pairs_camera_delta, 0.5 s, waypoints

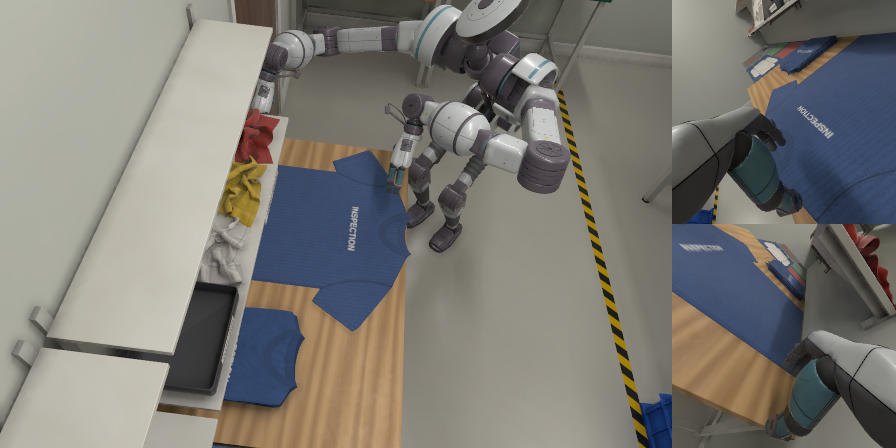R -284 -373 1876, -27 55 79, -20 77 -60, 85, tips 22 6 153, 30 113 155, 5 110 154. L 203 -160 1724, -7 59 81, 24 -78 58, 83, tips 22 -7 153, 30 -111 155, 6 -111 154. Base. Camera 2194, 7 -58 -81

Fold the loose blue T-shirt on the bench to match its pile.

R: position x=-37 y=+87 z=-34 rotation rx=+1.8 ry=-5.3 rz=-2.7 grip=-4 thumb thumb_x=+0 thumb_y=+1 thumb_z=+0 index index_x=+0 index_y=-4 index_z=+0 middle middle_x=+0 middle_y=-2 middle_z=+0 | L: position x=+10 y=+45 z=+39 rotation rx=+0.3 ry=-3.2 rz=-4.5 grip=-3 thumb thumb_x=+0 thumb_y=-1 thumb_z=+0 index index_x=+0 index_y=+2 index_z=+0 middle middle_x=+0 middle_y=+3 middle_z=+0 | base forward=+0 left=+0 turn_left=+0.0
